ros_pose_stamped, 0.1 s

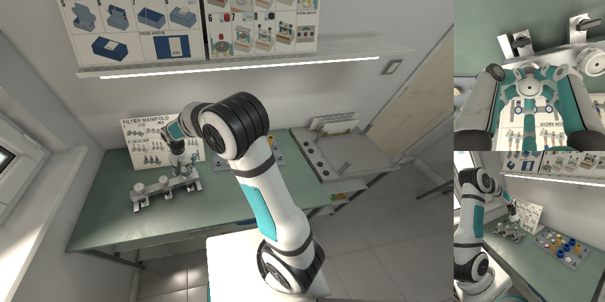R 521 300 131, 0 0 -100, 84 54 0, 37, tips 0 -25 147, 25 -8 147, 16 22 147, -16 23 147, -26 -8 147. Base. Camera 19 175 817, 65 -12 -75, -18 -98 0
pose: {position: {x: 0.5208, y: 0.2999, z: 0.1310}, orientation: {x: 0.480, y: 0.877, z: 0.001, w: 0.002}}
gripper: {position: 0.0374}
thumb: {thumb_x: 0.0000, thumb_y: -0.0251, thumb_z: 0.1472}
index: {index_x: 0.0246, index_y: -0.0076, index_z: 0.1465}
middle: {middle_x: 0.0157, middle_y: 0.0221, middle_z: 0.1474}
ring: {ring_x: -0.0163, ring_y: 0.0227, ring_z: 0.1470}
little: {little_x: -0.0256, little_y: -0.0081, little_z: 0.1469}
base: {forward: 0.0000, left: 0.0000, turn_left: 0.000}

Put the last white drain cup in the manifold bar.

pose: {position: {x: 0.5206, y: 0.3001, z: 0.1211}, orientation: {x: 0.480, y: 0.877, z: 0.002, w: 0.003}}
gripper: {position: 0.0227}
thumb: {thumb_x: 0.0000, thumb_y: -0.0172, thumb_z: 0.1438}
index: {index_x: 0.0175, index_y: -0.0051, index_z: 0.1435}
middle: {middle_x: 0.0091, middle_y: 0.0138, middle_z: 0.1434}
ring: {ring_x: -0.0099, ring_y: 0.0145, ring_z: 0.1425}
little: {little_x: -0.0172, little_y: -0.0053, little_z: 0.1428}
